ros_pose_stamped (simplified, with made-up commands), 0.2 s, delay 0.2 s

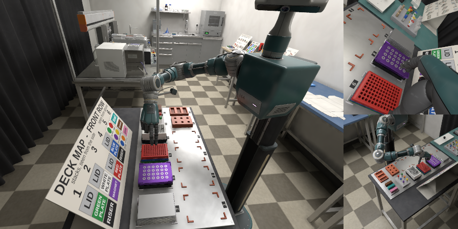R 483 -74 136, -1 1 -100, 23 97 0, 96, tips 15 -12 123, 23 106 124, 6 106 125, -10 40 66, -22 39 60. Base. Camera 595 481 613, -27 -79 -55, -96 29 5
pose: {position: {x: 0.4825, y: -0.0735, z: 0.1358}, orientation: {x: -0.115, y: -0.993, z: -0.003, w: 0.007}}
gripper: {position: 0.0960}
thumb: {thumb_x: 0.0150, thumb_y: -0.0123, thumb_z: 0.1230}
index: {index_x: 0.0232, index_y: 0.1055, index_z: 0.1243}
middle: {middle_x: 0.0059, middle_y: 0.1063, middle_z: 0.1253}
ring: {ring_x: -0.0098, ring_y: 0.0403, ring_z: 0.0663}
little: {little_x: -0.0216, little_y: 0.0387, little_z: 0.0601}
base: {forward: 0.0000, left: 0.0000, turn_left: 0.000}

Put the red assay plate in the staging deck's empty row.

pose: {position: {x: 0.4822, y: -0.0656, z: 0.1375}, orientation: {x: -0.095, y: -0.995, z: -0.001, w: 0.002}}
thumb: {thumb_x: 0.0149, thumb_y: -0.0120, thumb_z: 0.1231}
index: {index_x: 0.0226, index_y: 0.1056, index_z: 0.1242}
middle: {middle_x: 0.0054, middle_y: 0.1063, middle_z: 0.1253}
ring: {ring_x: -0.0098, ring_y: 0.0401, ring_z: 0.0666}
little: {little_x: -0.0214, little_y: 0.0387, little_z: 0.0600}
